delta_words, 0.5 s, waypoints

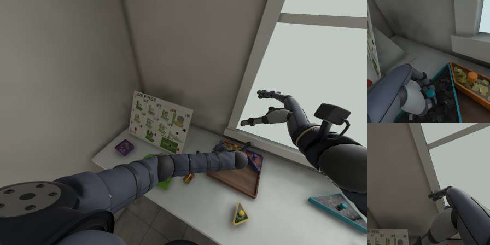R 203 249 317, -60 45 66, 59 -30 75, 96, tips 15 -12 123, 24 105 124, 6 106 125, -10 40 67, -21 39 60. L 219 672 434, 24 94 22, 57 5 -82, 12, tips 16 -32 124, 23 -59 125, 7 -59 125, -10 -43 56, -22 -42 50. Base. Camera 1595, 0 70 72, 100 0 0

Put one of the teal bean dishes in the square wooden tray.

R right 0 close 36t500522501i500474501m500478500r500500500l499500500 L right 0 open 7t500504500i500496500m500496500r500500500l500500500 B500500500
